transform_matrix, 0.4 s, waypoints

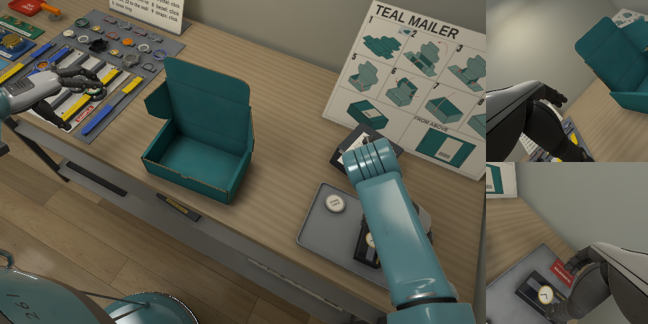R 517 -439 88, 0 -2 -100, 5 -100 2, 69, tips 15 5 124, 21 88 125, 4 89 125. L 441 241 153, 49 -12 -87, -84 22 -50, 96, tips 15 12 123, 22 -104 125, 4 -106 125. Base. Camera 208 -257 652, 47 21 -86, 47 -88 4
right matrix: 0.999 0.047 -0.002 0.517 0.047 -0.999 -0.016 -0.439 -0.002 0.016 -1.000 0.088; gripper: 0.069; thumb: 0.015 0.005 0.124; index: 0.021 0.088 0.125; middle: 0.004 0.089 0.125
left matrix: -0.252 -0.837 0.486 0.441 -0.968 0.219 -0.125 0.241 -0.002 -0.501 -0.865 0.153; gripper: 0.096; thumb: 0.015 0.012 0.123; index: 0.022 -0.104 0.125; middle: 0.004 -0.106 0.125
base: 0.000 0.000 0.000

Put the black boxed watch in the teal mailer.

right matrix: 0.999 0.047 0.000 0.517 0.047 -0.999 -0.016 -0.439 0.000 0.016 -1.000 0.030; thumb: 0.015 0.006 0.124; index: 0.021 0.087 0.125; middle: 0.004 0.087 0.125
left matrix: -0.255 -0.839 0.482 0.441 -0.967 0.221 -0.127 0.241 0.000 -0.498 -0.867 0.153; index: 0.022 -0.106 0.124
base: -0.001 0.000 0.000
